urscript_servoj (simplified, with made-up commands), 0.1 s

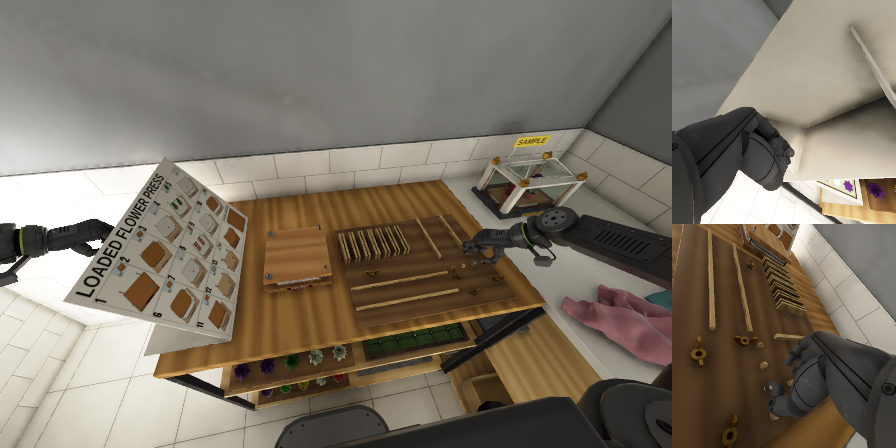R joints 69 86 -94 84 130 -46 -72, 437 -477 866, 0 0 -100, 69 72 0, 16, tips 14 20 91, 14 60 92, 6 36 62, -8 33 55, -18 33 50. L joints 73 68 -82 56 151 -70 -91, 548 432 969, 20 -34 -92, -46 80 -39, 0, tips 17 -37 68, 15 -40 104, 5 -37 63, -9 -34 56, -19 -33 51. Torso joints 725. Base. Head -10 46. Camera 132 -14 1396, 69 -12 -72, -17 -99 0
right: servoj([1.2012, 1.5089, -1.6343, 1.4690, 2.2760, -0.8022, -1.2488])
right: rq_move(204)
right: set_thumb([0.014, 0.020, 0.091])
right: set_index([0.014, 0.060, 0.092])
right: set_middle([0.006, 0.036, 0.062])
right: set_ring([-0.008, 0.033, 0.055])
right: set_little([-0.018, 0.033, 0.050])
left: servoj([1.2697, 1.1943, -1.4335, 0.9823, 2.6367, -1.2187, -1.5853])
left: rq_move(255)
left: set_thumb([0.017, -0.037, 0.068])
left: set_index([0.015, -0.040, 0.104])
left: set_middle([0.005, -0.037, 0.063])
left: set_ring([-0.009, -0.034, 0.056])
left: set_little([-0.019, -0.033, 0.051])
set_torso([0.725])
set_base([0.000, 0.000, 0.0000])
set_head([-0.1709, 0.7983])

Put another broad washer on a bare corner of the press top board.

right: servoj([1.1966, 1.5068, -1.6313, 1.4414, 2.2854, -0.8169, -1.2733])
right: set_thumb([0.014, 0.019, 0.091])
right: set_ring([-0.008, 0.034, 0.055])
right: set_little([-0.018, 0.033, 0.049])
left: rq_move(253)
left: set_index([0.015, -0.040, 0.105])
set_base([0.000, 0.000, -0.0002])
